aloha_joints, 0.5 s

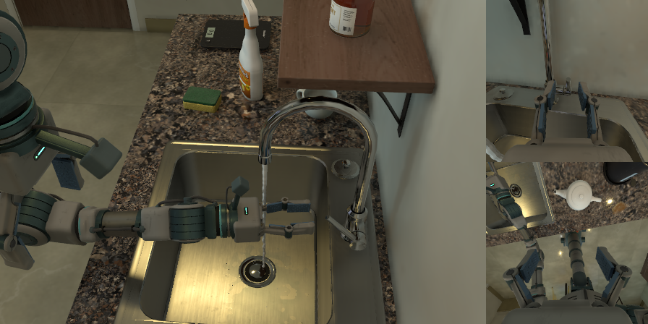R joints 121 1 -88 68 -62 103 -109, 446 77 1369, 0 0 -100, 0 -100 0, 96. L joints 20 11 5 80 -36 -15 44, 688 409 1043, 96 29 -1, 29 -96 -1, 40. Torso joints 502. Camera 738 -196 1790, -19 68 -71, 97 24 -2
[0.343, 0.199, 0.080, 1.388, -0.629, -0.255, 0.767, 0.42, 2.106, 0.012, -1.539, 1.185, -1.082, 1.795, -1.904, 1.00, 0.502]

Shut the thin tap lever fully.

[0.525, 0.143, 0.179, 1.089, -0.727, -0.099, 0.752, 0.00, 2.105, 0.010, -1.539, 1.181, -1.081, 1.795, -1.906, 1.00, 0.502]
